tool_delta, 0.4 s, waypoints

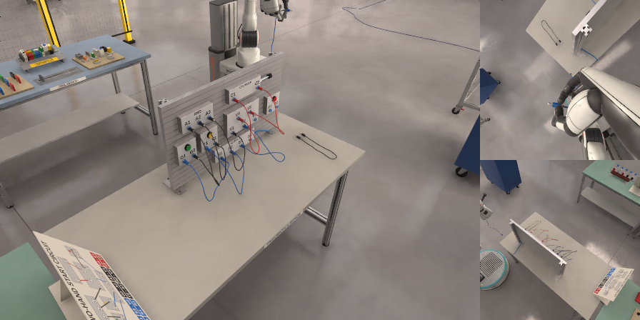R 244 516 1881, 61 49 62, -16 84 -51, 0, tips 25 52 155, 27 78 157, 9 64 89, -15 61 80, -31 59 72. Base. Camera 1093, 0 63 78, 100 -1 0

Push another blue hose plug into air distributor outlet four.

R500500500500500500501t500506497i500495498m500500500r500500500l501499501 B500500500
